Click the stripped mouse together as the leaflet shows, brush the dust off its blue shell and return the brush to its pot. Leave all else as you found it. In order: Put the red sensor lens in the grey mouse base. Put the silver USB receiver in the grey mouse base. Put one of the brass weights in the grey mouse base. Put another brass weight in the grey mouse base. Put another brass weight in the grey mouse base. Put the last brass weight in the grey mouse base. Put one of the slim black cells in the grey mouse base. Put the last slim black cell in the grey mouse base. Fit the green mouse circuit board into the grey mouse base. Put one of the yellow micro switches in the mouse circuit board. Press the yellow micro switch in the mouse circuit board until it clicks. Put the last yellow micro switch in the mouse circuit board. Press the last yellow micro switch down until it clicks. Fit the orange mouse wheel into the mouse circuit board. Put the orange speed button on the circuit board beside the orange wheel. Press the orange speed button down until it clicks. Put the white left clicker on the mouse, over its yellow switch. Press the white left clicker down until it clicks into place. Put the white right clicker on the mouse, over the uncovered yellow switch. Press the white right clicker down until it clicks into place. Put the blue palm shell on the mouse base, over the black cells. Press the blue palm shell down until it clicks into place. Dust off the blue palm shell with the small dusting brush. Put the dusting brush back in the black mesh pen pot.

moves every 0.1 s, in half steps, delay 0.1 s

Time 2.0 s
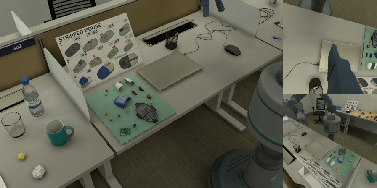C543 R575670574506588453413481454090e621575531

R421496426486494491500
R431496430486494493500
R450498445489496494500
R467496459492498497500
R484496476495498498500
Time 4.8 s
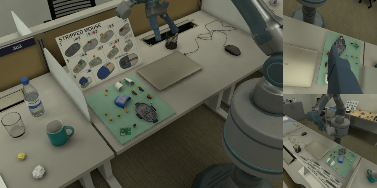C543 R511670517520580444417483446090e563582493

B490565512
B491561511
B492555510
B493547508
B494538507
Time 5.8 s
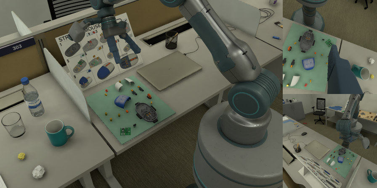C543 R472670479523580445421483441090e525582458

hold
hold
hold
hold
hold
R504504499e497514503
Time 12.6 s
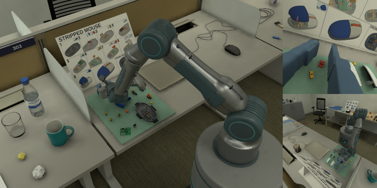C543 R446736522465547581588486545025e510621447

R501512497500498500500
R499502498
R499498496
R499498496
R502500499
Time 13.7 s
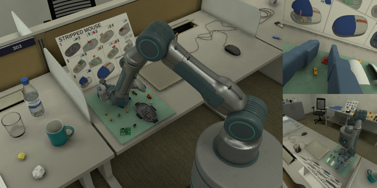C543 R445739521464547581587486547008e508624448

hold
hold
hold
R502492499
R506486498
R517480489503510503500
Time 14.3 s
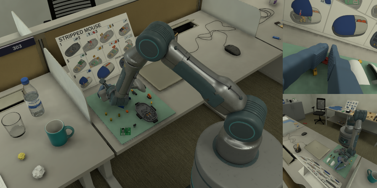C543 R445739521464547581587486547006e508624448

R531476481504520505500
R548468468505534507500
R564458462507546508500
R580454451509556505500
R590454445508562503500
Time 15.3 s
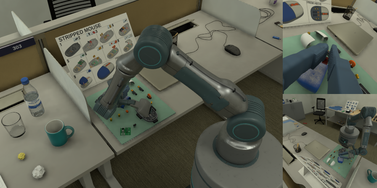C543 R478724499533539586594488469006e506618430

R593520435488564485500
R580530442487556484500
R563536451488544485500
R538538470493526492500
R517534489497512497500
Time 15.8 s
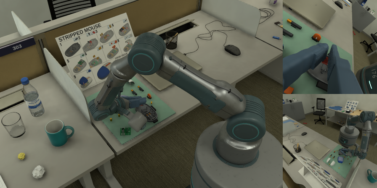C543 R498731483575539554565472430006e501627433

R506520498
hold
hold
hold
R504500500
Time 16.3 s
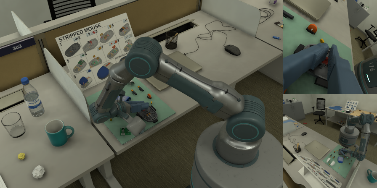C543 R500736482578538550561470427006e499631434

R506502500499500503500
hold
hold
R502500499
R500502500
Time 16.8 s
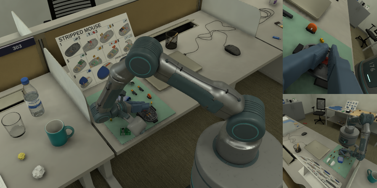C543 R500736482578539549561471427006e499630435

R498502501
R498500501
hold
R502500499
hold
R504500500
hold
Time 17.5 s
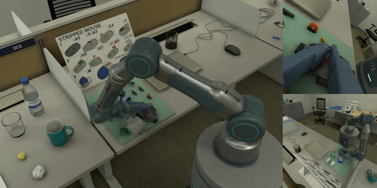C543 R500737482578539549561471427006e498631435

hold
hold
R504494499
R504490499
hold
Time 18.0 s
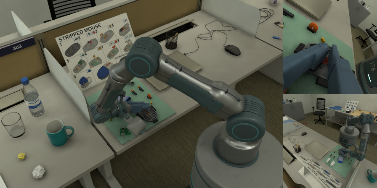C543 R500737482578539549561471427006e499631435

R504496500502498499500
R503500501
R502504499
R500502500
R498500501
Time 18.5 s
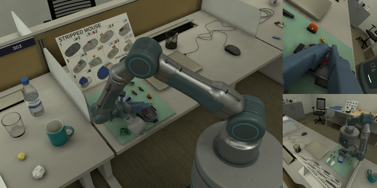C543 R500737482577538550562471427006e499631434

hold
R502500499
hold
R504500500
hold
hold
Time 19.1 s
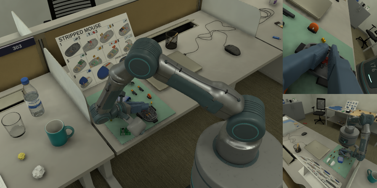C543 R500737482577538550562471427006e498631435

R504494499
R504490499
hold
hold
R502500499
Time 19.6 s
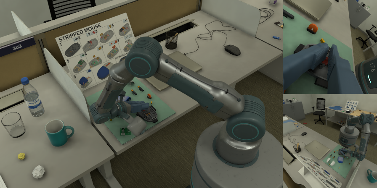C543 R500736482577539550562471427006e499630434

R502504499
R500502500
R498500501
hold
R502500499
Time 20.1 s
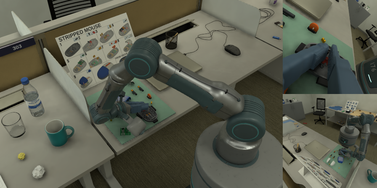C543 R500737482577538550562471427006e498631434

hold
R504500500
R504500500498500501500
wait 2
R502494499
R504490499
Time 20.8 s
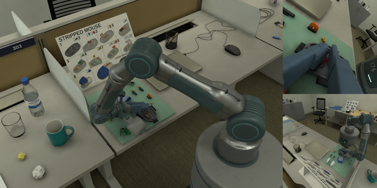C543 R500737482577539550562470427006e498631435

hold
R506496500
hold
hold
R502500499
R502502499
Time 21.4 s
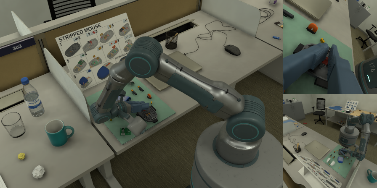C543 R500736482577539550562470427006e499630435

R500502500
R498500501
hold
R502500499
R504500499
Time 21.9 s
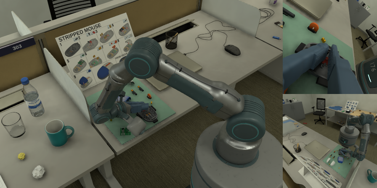C543 R500737482577539550562470427006e498631435

hold
hold
R504494499
R504490499
hold
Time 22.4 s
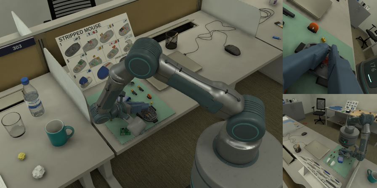C543 R500737482577539550562470427006e498631435

R503496501
R503500501
R503502501
R500502500
R498500501
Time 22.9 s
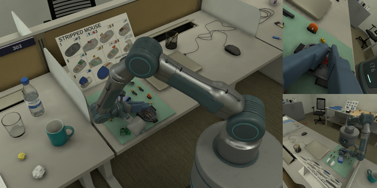C543 R500737482577539550562470427006e499631435

R498500501
hold
R500500500
R502500499
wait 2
R502494499
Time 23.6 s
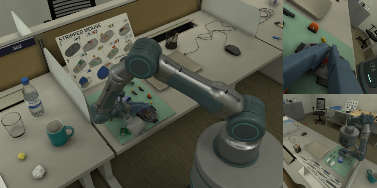C543 R500737482578539550562470427006e498631435

R503490501
hold
R504496500
R504500499
R504502499
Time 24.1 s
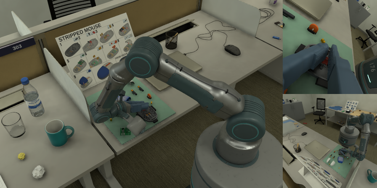C543 R500736482577539550562470427006e499630435

R499502498
R497500499
R498500501
R501500502
R503500501
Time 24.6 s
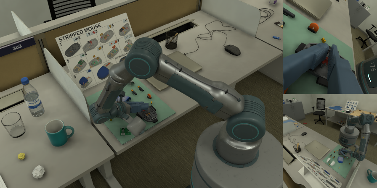C543 R499737482578539550562470427006e498631435

hold
R503500501
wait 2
R503494501
R503490501
hold
R504496499
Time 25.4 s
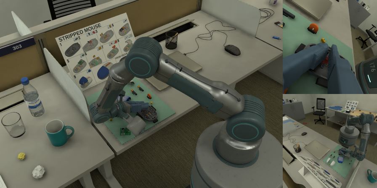C543 R500736482577539550562470427006e499631435

R504500499
R504502499
R500502500
R498500501
R498500501
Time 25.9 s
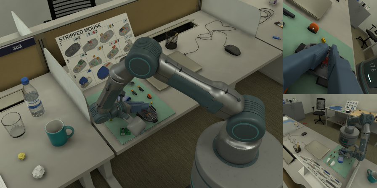C543 R500737482577539550562470427006e499631435

R500500500
hold
R503502501
hold
R503500501
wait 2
R503494501
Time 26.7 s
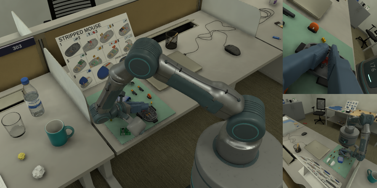C543 R500737482577539550562470427006e498631435

R503490501
hold
R504496499
R504500499
R502502499
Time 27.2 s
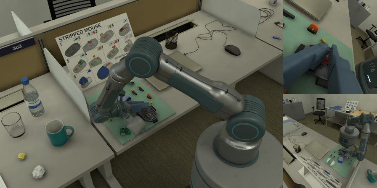C543 R500736482577539550562470427006e499630435

R500502500
R498500501
R498500501
R500502500
hold
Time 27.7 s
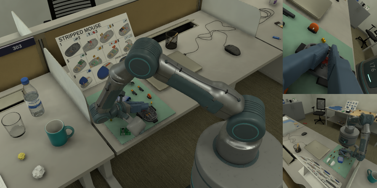C543 R500737482578539550562470427006e498631435

hold
R503500501
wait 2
R503494501
R503490501
R503492501500498500500
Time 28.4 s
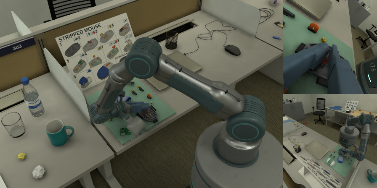C543 R500737482577539550562470427006e498631435

R504496499
R504500499
R502502499
R500502500
R498500501
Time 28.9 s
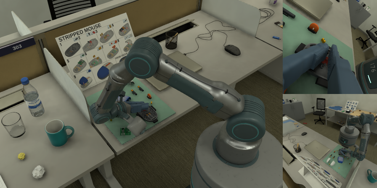C543 R500737482577539551562470428006e499631434

hold
R500500500
hold
R502502499
hold
hold
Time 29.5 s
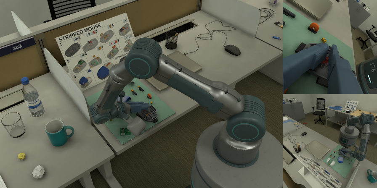C543 R500737482577538551562470428006e498631434

hold
R503496501
R503492501
hold
R504494499
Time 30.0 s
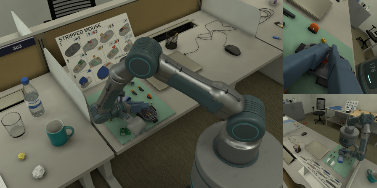C543 R500736482577539551562470428006e499631434

R504500499
R504502499
R500502500
R498500501
hold
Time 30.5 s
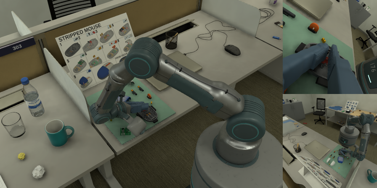C543 R500737482577539551562470428006e498631434

hold
R501500502
R503500501
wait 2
R504498499506500504500
R504498499510500509500
R504498499
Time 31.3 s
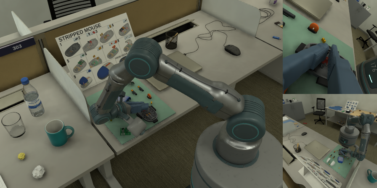C543 R500737482576539552563474427006e498631434

R504500500503500503500
hold
R504500500
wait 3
R502500499
R499498498
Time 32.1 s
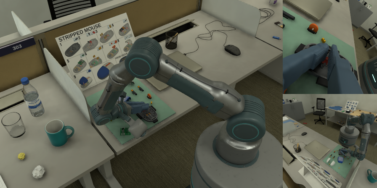C543 R500737482576539553563476426006e499630434

hold
R502500499
hold
hold
R502500499500500500507
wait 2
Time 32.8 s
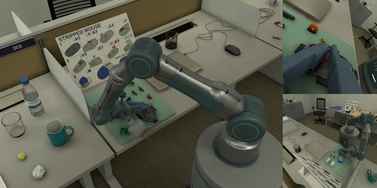C543 R500737482576539553563476426006e498631434

hold
R502496499
R504492499
R504482499
R504470499
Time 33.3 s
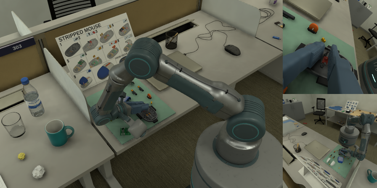C543 R500737482576539553563476426013e499630433

R500460489500500504511
R493458471500504511500
R483470446500508522500
R474492424500512528500
R473508416499512530500
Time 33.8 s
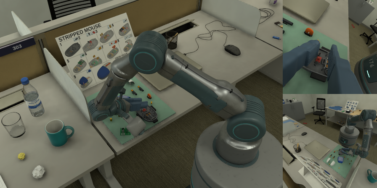C543 R498729476574545551563481425024e503622429

R475518422498512529500
R481516436499510524500
R486514454498508516500
R492508473497506510500
R497504488498504505500
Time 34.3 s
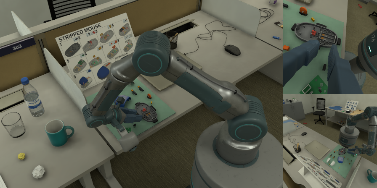C543 R491732458566560545559495419024e505617420

hold
hold
hold
R504512500500498500500
R504528499
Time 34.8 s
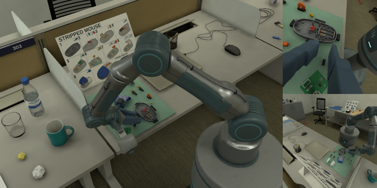C543 R490733456566562543557496418024e505617420

R502528499501498502500
R500516500
R501504502
R501500504
hold
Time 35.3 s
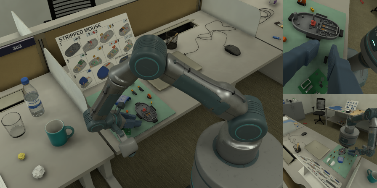C543 R490739457565562544558496419024e502620420

R501498502
R500498500500500500483
hold
hold
hold
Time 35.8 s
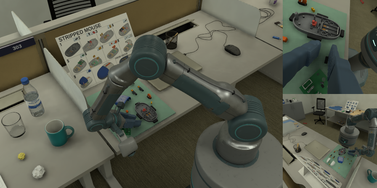C543 R490739457565562544558496419006e502620420

hold
R504496499500500500497
hold
hold
hold
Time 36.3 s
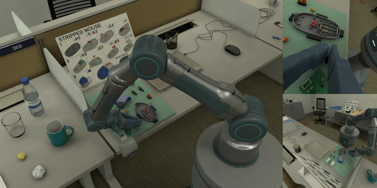C543 R490738457565562544558496419005e502620420

hold
R503494501
R503488501
R504484500496512501500
R505480502493526505500
R509476505492540507500
R510470504490552508500
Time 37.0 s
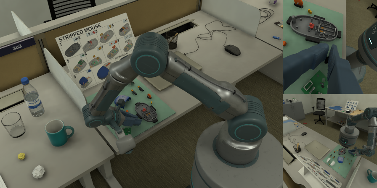C543 R491736457568564537551495414005e504619423

R511466506488560509500
R511468506488566509500
R511476506490570508500
R509486505492570507500
R507492506493570505500
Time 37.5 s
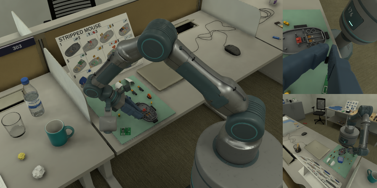C543 R493729459570571492500489401005e510616439

R507492506493570505500
R506494509493570505500
R504494509495570504500
R504496509494570502500
R502496510494568502500
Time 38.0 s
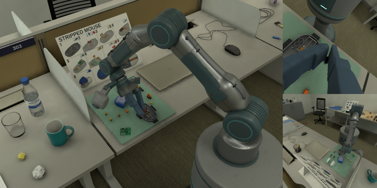C543 R493727461547571448441482421005e519615454

R502496510494570502500
R502496510496570500500
R501498513495570498500
R500498515495568498500
R500500515495570498500
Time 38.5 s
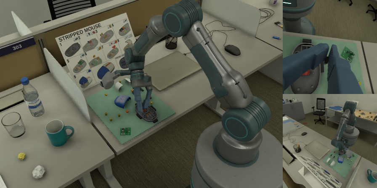C543 R493727464506568427406480474005e532611465

R501500514494572496500
R502500516492570497500
R500502517492568497500
R498504518491568495500
R501508519491568495500
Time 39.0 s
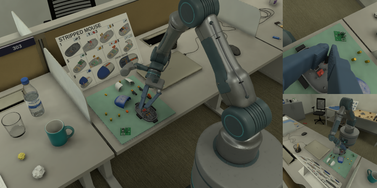C543 R493728469462564433409484537005e546606469

R503512518491562495500
R503516514492552497500
R501524508495534498500
R500528504497516499500
R500520500
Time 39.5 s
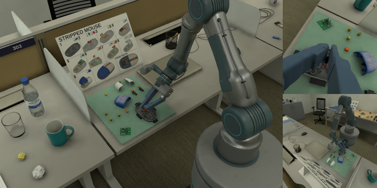C543 R493732473435561455438492578005e552604471

hold
hold
R501498497502500499500
hold
hold
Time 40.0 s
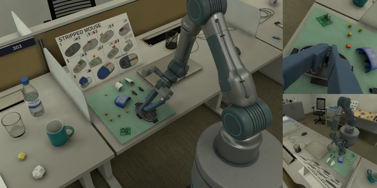C543 R493735474434561456440492579005e551606472

hold
hold
R499498498
R497498499
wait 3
R501500497
R499504498498500501500
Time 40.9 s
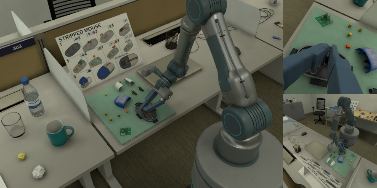C543 R493735474435562456439492579005e551606472

R499506498
R499506498
hold
R501500497
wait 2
R501496497
R501492497
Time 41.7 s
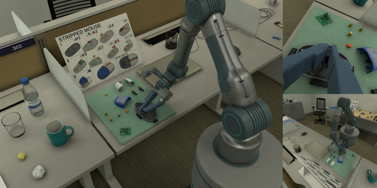C543 R493736474434561456439492579005e551607473

hold
R501496497
R501502497
R502504499
R502504499
